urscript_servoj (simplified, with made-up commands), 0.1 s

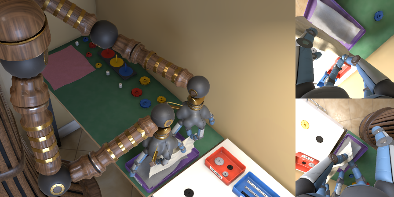R joints -67 -20 71 120 20 -113 -90, 460 -367 963, -1 -1 -100, -9 100 -1, 0, tips 0 2 176, 115 0 177, 1 21 176, -116 0 177. L joints -27 53 -48 45 37 -87 -24, 639 -294 964, 0 0 -100, -14 99 0, 0, tips 0 1 178, 116 0 177, -1 -16 176, -116 0 177. Torso joints 575. Base. Camera 47 -1104 2297, 29 59 -75, 91 -41 3
right: servoj([-1.1765, -0.3455, 1.2415, 2.1003, 0.3413, -1.9691, -1.5696])
right: rq_move(255)
right: set_thumb([0.000, 0.002, 0.176])
right: set_index([0.115, 0.000, 0.177])
right: set_middle([0.001, 0.021, 0.176])
right: set_ring([-0.116, 0.000, 0.177])
left: servoj([-0.4674, 0.9241, -0.8424, 0.7799, 0.6387, -1.5148, -0.4123])
left: rq_move(255)
left: set_thumb([0.000, 0.001, 0.178])
left: set_index([0.116, 0.000, 0.177])
left: set_middle([-0.001, -0.016, 0.176])
left: set_ring([-0.116, 0.000, 0.177])
set_torso([0.575])
set_base([0.000, 0.000, 0.0000])

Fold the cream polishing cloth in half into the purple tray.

right: servoj([-1.1767, -0.3460, 1.2417, 2.0883, 0.3403, -1.9577, -1.5737])
right: set_thumb([0.000, 0.008, 0.171])
right: set_index([0.116, 0.000, 0.177])
right: set_middle([0.000, 0.008, 0.170])
left: servoj([-0.4791, 0.9309, -0.8397, 0.7528, 0.6412, -1.5003, -0.4188])
left: set_thumb([0.000, -0.009, 0.171])
left: set_middle([0.000, -0.003, 0.169])
left: set_ring([-0.116, 0.000, 0.176])
set_base([0.000, 0.000, -0.0002])
